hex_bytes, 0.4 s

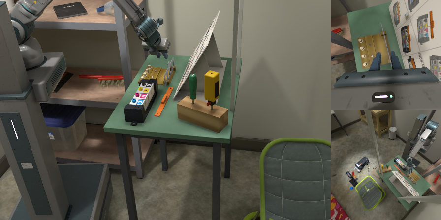R -57 715 1549, 23 82 53, 92 -1 -38, 26. Base. Camera 856, -3 54 84, 100 6 0

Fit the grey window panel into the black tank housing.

927810A8C8A58BC65DC3F800800800
